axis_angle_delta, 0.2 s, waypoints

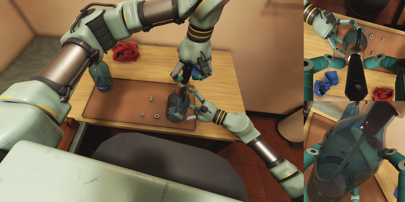R 463 -25 924, 35 92 -20, 94 -35 3, 106, tips 0 -72 145, 49 28 148, -47 29 147. L 449 -14 1101, 0 0 -100, -77 64 1, 37, tips 0 27 133, 23 -13 133, -23 -13 133. Base. Head 14 57. Camera 94 16 1470, 53 13 -84, 25 -97 0

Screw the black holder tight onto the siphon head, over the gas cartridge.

right position: -0.1 0.0 -0.1; rotation: 0.75 0.66 0.03 0.8; gripper: 9.1; thumb: 0.1 4.3 -0.2; index: -2.0 -2.7 -0.6; middle: 0.9 -2.6 -0.3
left position: 0.0 -0.1 0.0; rotation: 0.09 0.03 -1.00 0.1; gripper: 2.9; thumb: 0.0 -0.7 0.0; index: -0.5 0.2 0.0; middle: 0.5 0.2 0.0
base: 0.0 0.0 0.0
